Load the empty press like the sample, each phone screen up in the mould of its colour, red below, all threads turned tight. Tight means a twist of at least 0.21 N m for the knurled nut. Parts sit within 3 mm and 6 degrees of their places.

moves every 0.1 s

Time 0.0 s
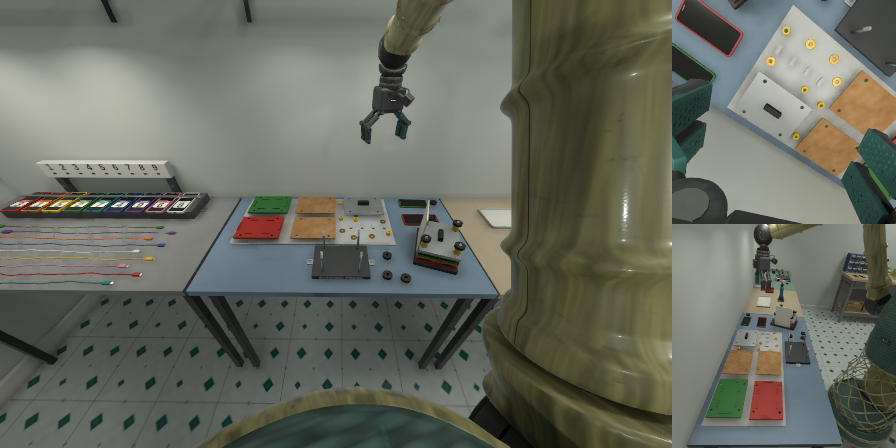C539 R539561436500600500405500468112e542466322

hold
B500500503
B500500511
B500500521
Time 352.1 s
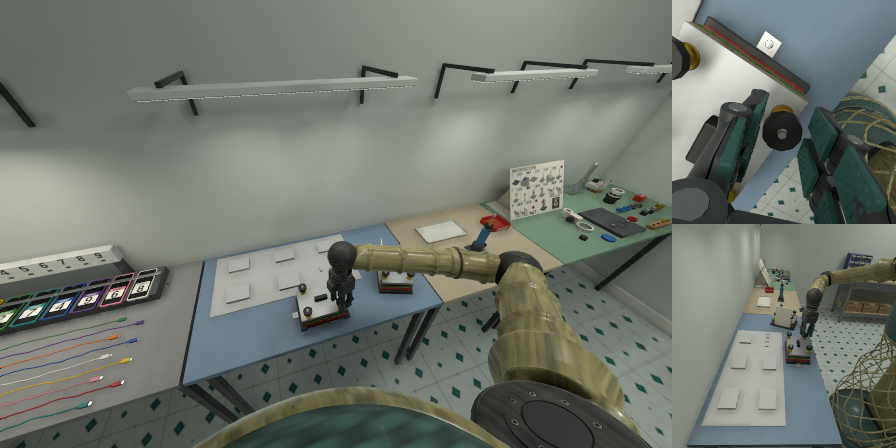C539 R505678363500600500564500423038e625623351

R499500500500449500500e500489505
R499499500500448500500
R500499499500448500500e500492503
R500499500500449500500
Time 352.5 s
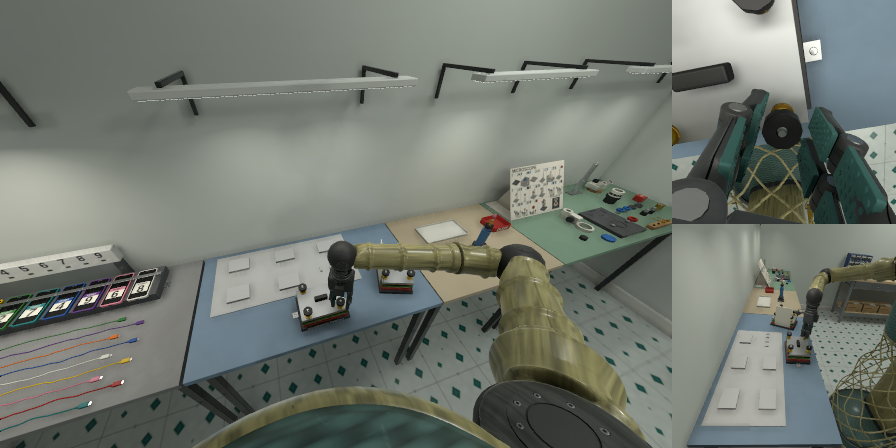C539 R505678363500600500600500492038e625618353

R500500499500449500500
R499499500500448500500e500490504
R499500500500448500500
R499500500500448500500e499491504
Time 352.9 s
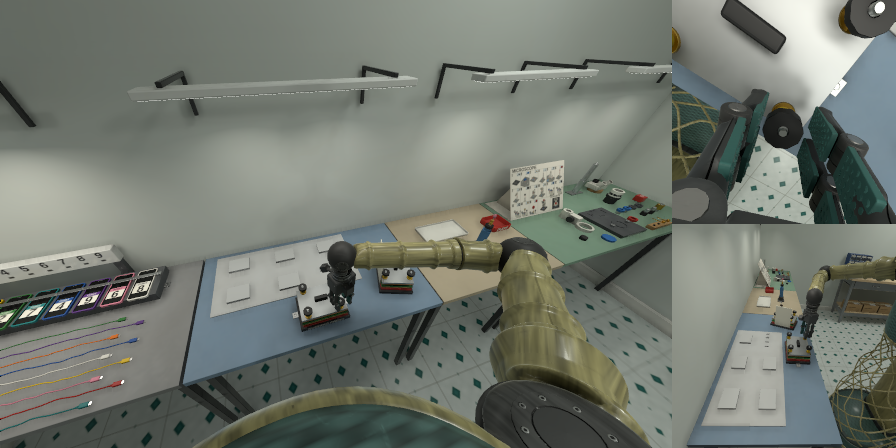C539 R505679363500600500576500565038e625614355

R500499500500448500500
R500499499500448500500e499491503
R499500500500447500500
R499500500500448500500e499493503
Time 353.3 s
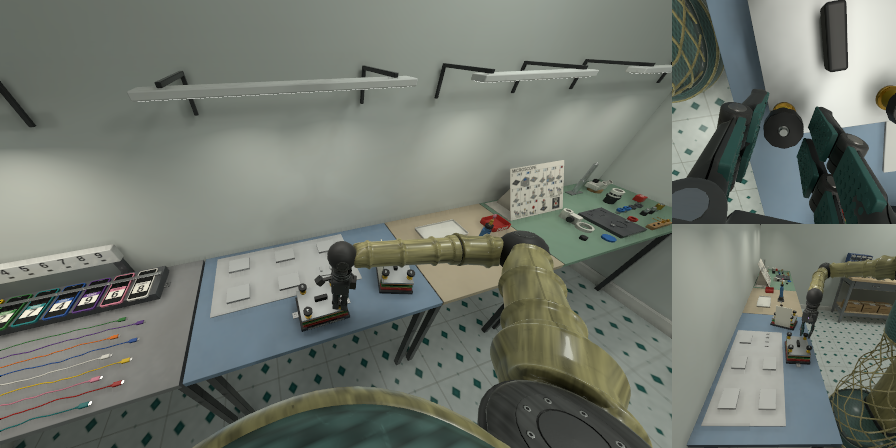C539 R505679363500600500506500600038e625609356

R500500500500449500500
R500499499500448500500e499491503
R500499499500448499500
R499500500500449499500e499494503
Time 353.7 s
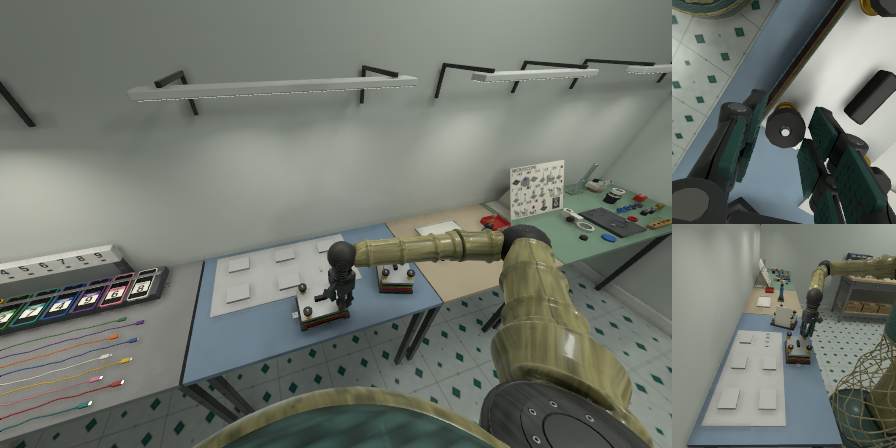C539 R506678363501600500432500574038e625605358

R499500500500450500500
R500500499500451500500e500492502
R500499500500451500500
R499499500500451500500e498492503
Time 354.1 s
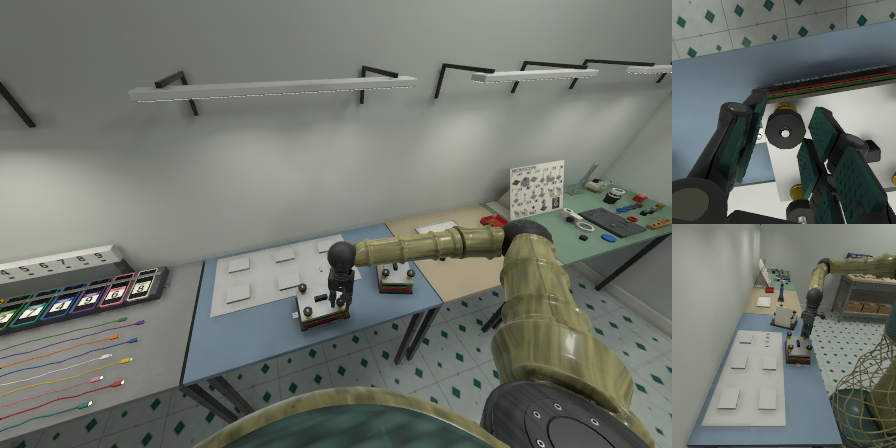C539 R505678363500600500400500507038e624602359

R499500500500451500500
R500500500500451500500e498494502
R500499500500451499500
R500500499500450499500e498493503
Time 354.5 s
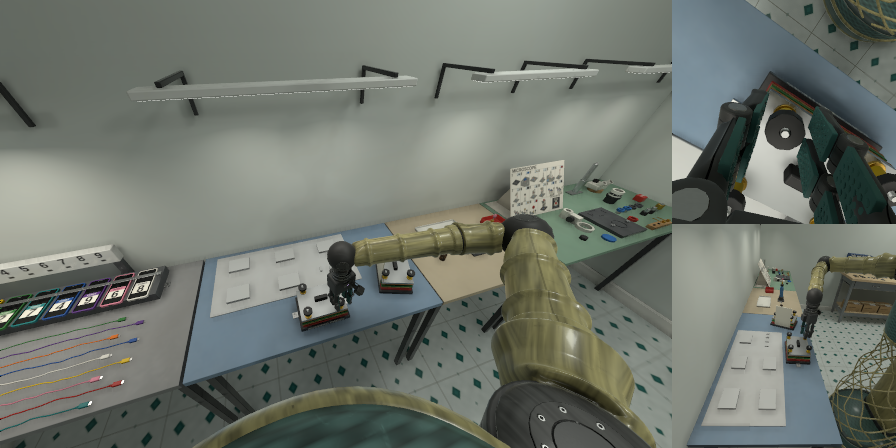C539 R505678363501600500423500436038e624598360

R499499500500450500500
R500500499500463500484
R500499500500501500500e501502499
R500500500500535500500e502509497
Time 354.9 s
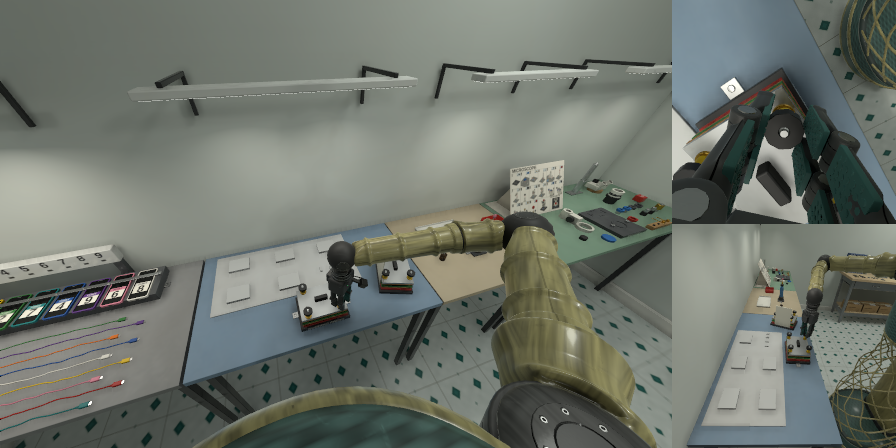C539 R506678363500600500441500419028e623596361

R500500500500548500500
R500500500500550500500e503509497
R500500500500551500500
R500500500500550500490e502509497
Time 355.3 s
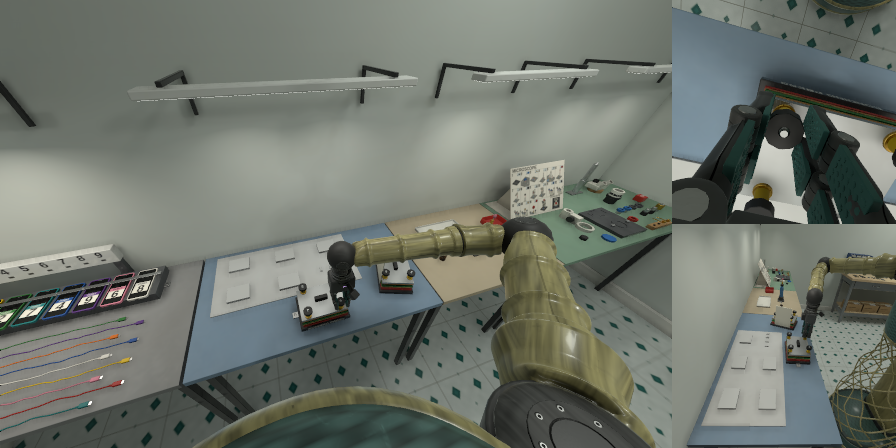C539 R505678363500600500401500483028e624600359

R500500500500550500500
R500500500500550500500e502508497
R500500500500550500500
R500500500500549500500e502508497
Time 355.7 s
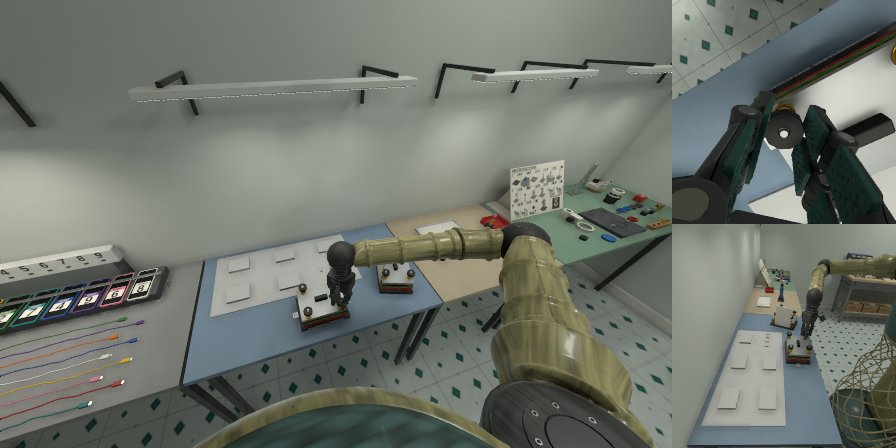C539 R505678363500600500417501556028e624603358

R501500500500550500500
R501500500500551500500e502509496
R501500500500551500500
R501500500501552500500e502510496
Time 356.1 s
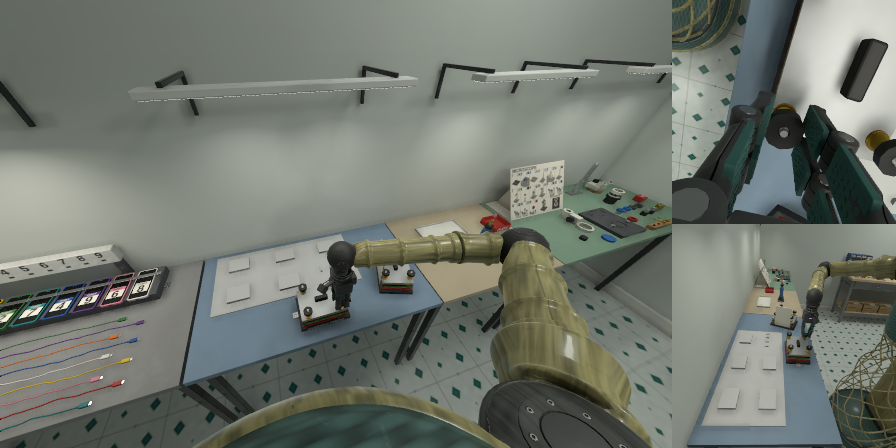C539 R505678363500600500480500598027e625607357

R501500500501552500500
R501500500500552500500e501509496
R501499500500552500500
R501499500500552500500e501510496
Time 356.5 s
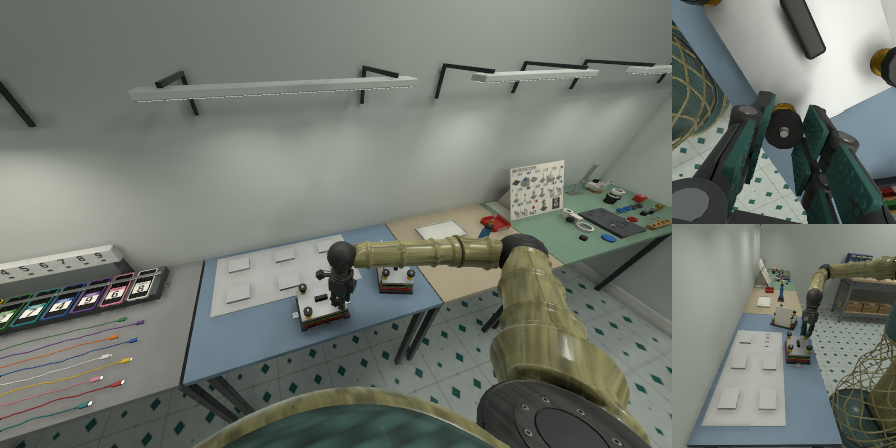C539 R505679363500600500556500583027e625611355

R501499500500552500500
R501499500500552500500e501509496
R501499500500552500500
R501499500500552500500e501510495
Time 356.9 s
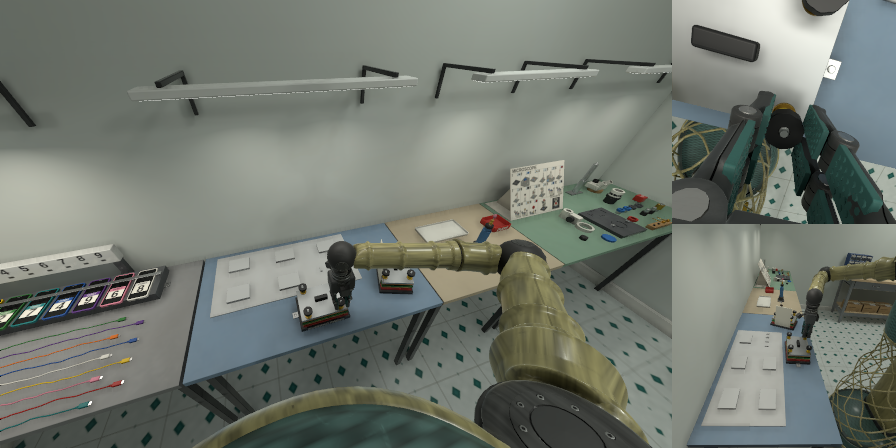C539 R505678363500600500599500517027e625615354

R501499500500552500500
R501499500500552500500e500511495
R501499500500552500500
R501499500500551500500e500511495
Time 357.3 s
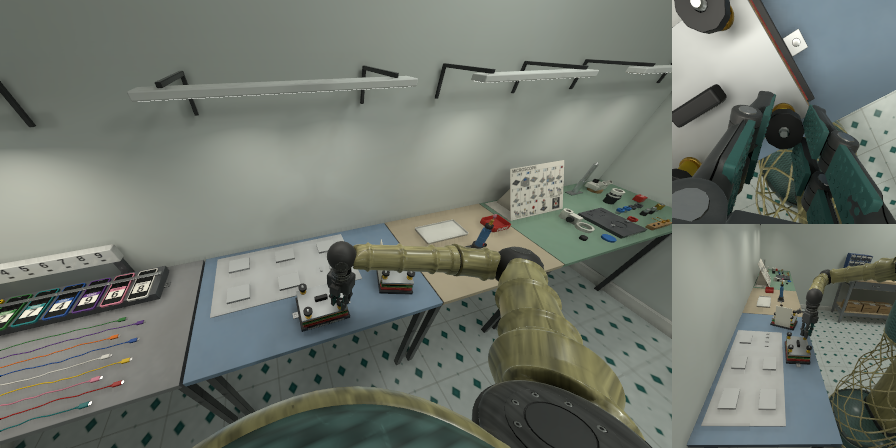C539 R505679363500600500581500441027e625620352

R501499500500552500500
R501499500500542500500
R501499500500521500500
hold
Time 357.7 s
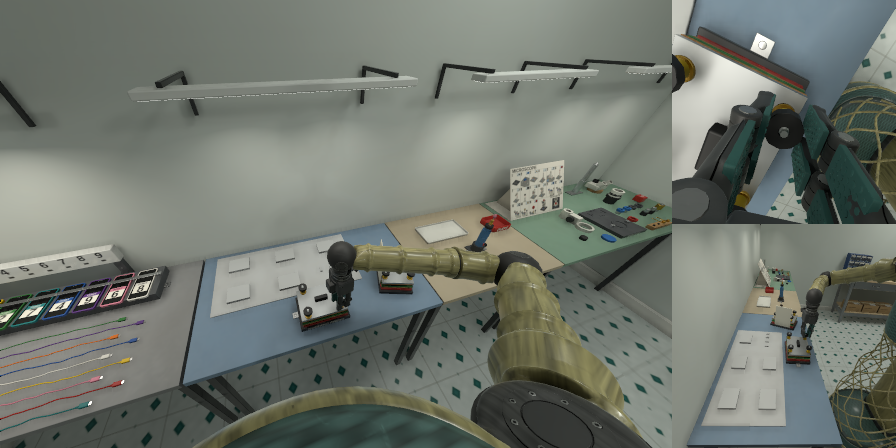C539 R505679363500600500544499410027e625623351

hold
R501499500500500500511
R501500500500496500500e501502499
R500500500500477500500e500498501
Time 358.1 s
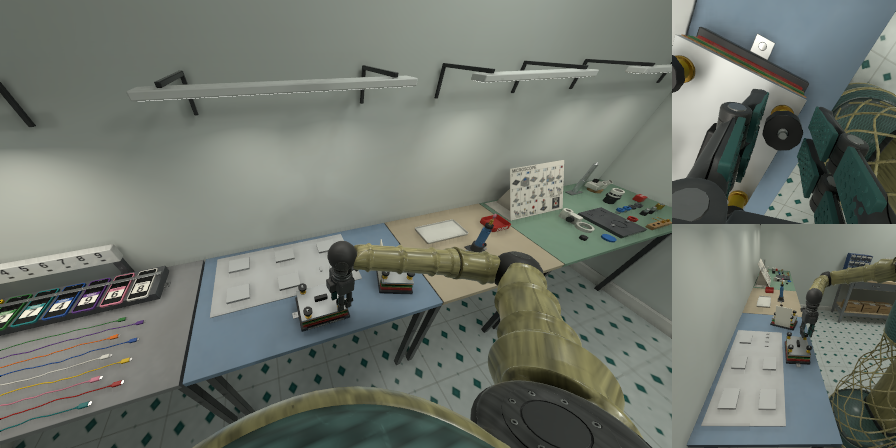C539 R506679363500600499550499414039e625623351

R499500500500458500500
R499499500500450500500e500488505
R499500499500448500500
R500500499500448500500e501492503
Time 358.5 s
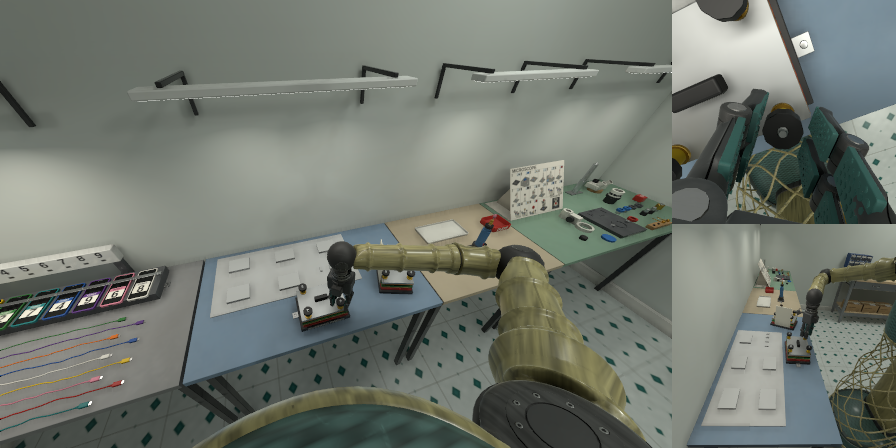C539 R505679363500600500596499472039e625619353

R500499500500448500500
R500500500500448500500e501489504
R500499500500448500500
R500499500500449500500e500492503
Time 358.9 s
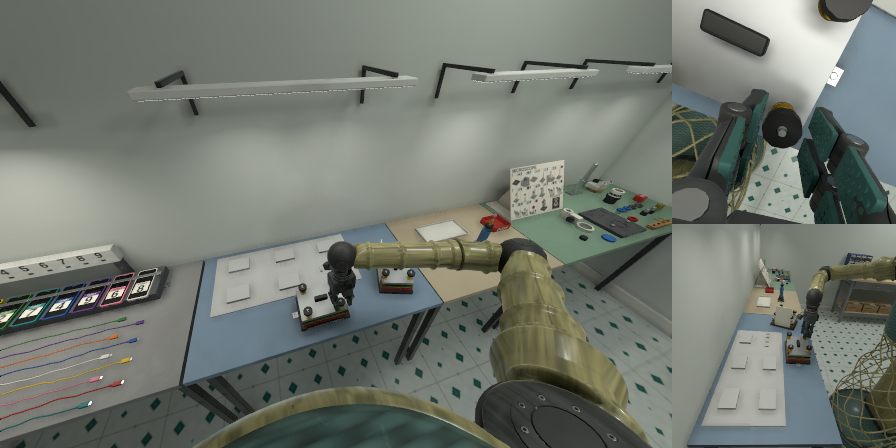C539 R506678363500600500587500549039e625614354

R499499500500449500500
R499500499500448500500e499492503
R499500500500448500500
R500500500500448500500e500491503
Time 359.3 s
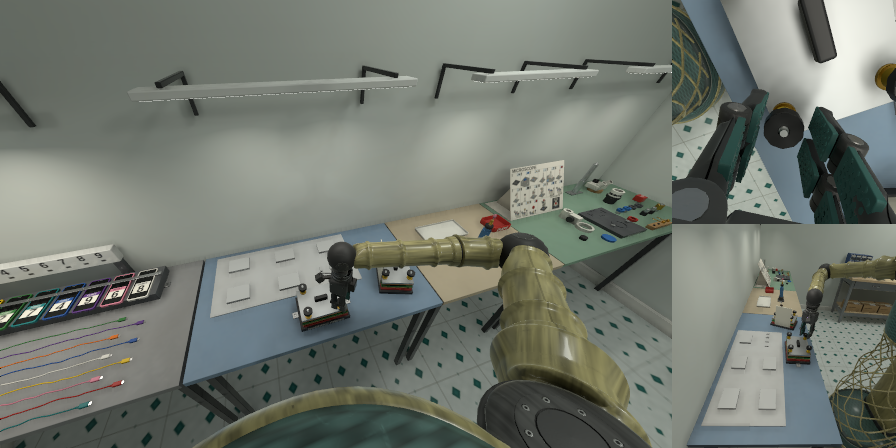C539 R505679363500600500525500597039e625610356

R500499500500449500500
R500500499500448500500e499491503
R499499500500448500500
R499499500500448499500e499494503
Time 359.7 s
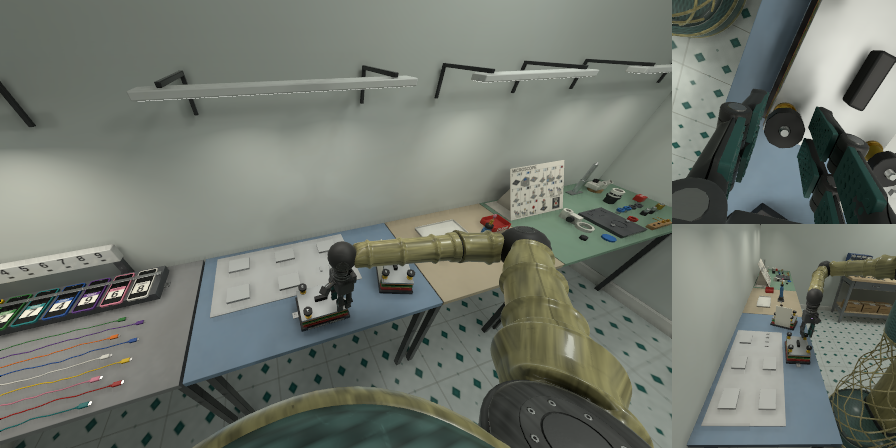C539 R505678363500600500448500586039e625606357

R499499500500448499500
R500500499500449500500
R500500500500449500500e500492502
R500500500500450500500
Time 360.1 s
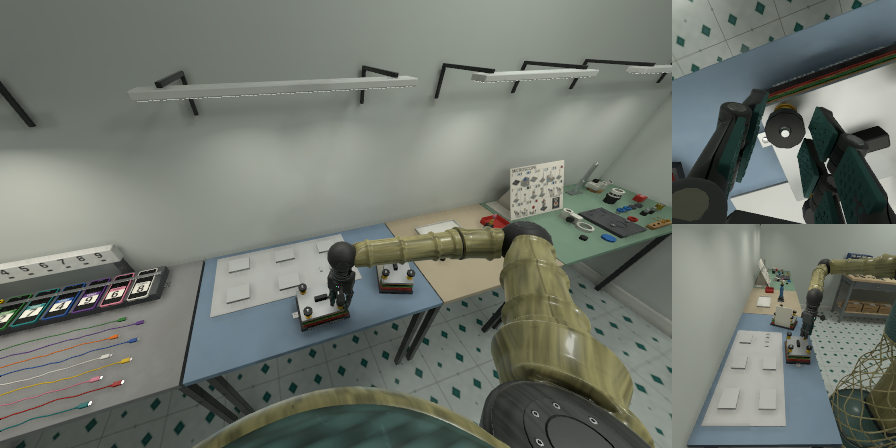C539 R505679363500600500403500524039e624603358

R499500500500451500500e498492503
R499499500500451499500e498494503
R500499499500451499500
R500499500500451500500e499492502
